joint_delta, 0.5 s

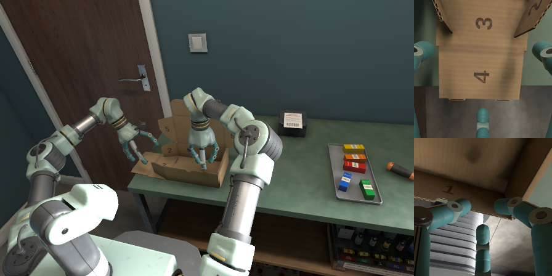R joints 122 12 -115 74 -85 105 -56, 526 -54 933, -7 -1 -100, -24 -97 3, 33, tips 0 -25 146, 21 12 147, -22 12 147. L joints 96 41 -85 67 -99 110 -153, 584 237 872, -5 -45 -89, -82 -49 29, 124, tips 0 70 147, 60 -34 147, -61 -35 147. Torso joints 174. Base. Camera -129 -316 1580, 74 27 -61, 28 -96 -9

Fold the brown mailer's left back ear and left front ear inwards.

R495498510523510484694501t500500500i500500500m500500500 L512506486547464477504501t500500500i500500500m500500500 B500500500
